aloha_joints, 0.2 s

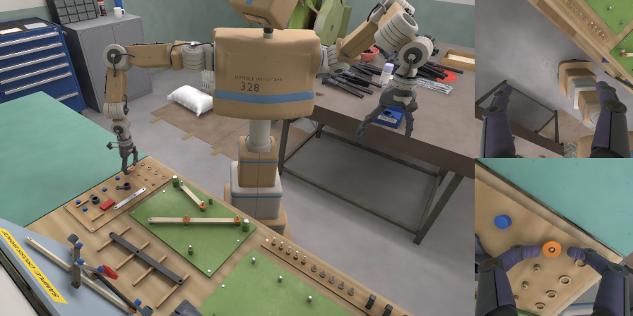R joints 73 96 -132 97 -30 -4 -83, 107 -590 7, 0 0 -100, -98 17 0, 37, tips 0 -27 130, 0 26 131. L joints 142 14 -146 71 -74 58 -141, 445 308 434, 0 0 -100, 0 -100 0, 126, tips 0 75 146, 0 -74 147. Torso joints 596. Base. Camera 1171 -162 900, -79 4 -61, 3 100 3
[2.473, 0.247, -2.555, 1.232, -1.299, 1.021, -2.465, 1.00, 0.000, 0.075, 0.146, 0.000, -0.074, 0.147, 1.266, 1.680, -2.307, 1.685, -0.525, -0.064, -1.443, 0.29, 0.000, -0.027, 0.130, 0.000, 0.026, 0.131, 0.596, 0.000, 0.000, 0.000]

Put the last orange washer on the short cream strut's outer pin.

[2.473, 0.247, -2.555, 1.232, -1.299, 1.021, -2.465, 1.00, 0.000, 0.075, 0.146, 0.000, -0.074, 0.147, 1.267, 1.680, -2.306, 1.685, -0.526, -0.064, -1.443, 0.22, 0.000, -0.023, 0.130, 0.000, 0.021, 0.131, 0.596, 0.000, 0.000, 0.000]
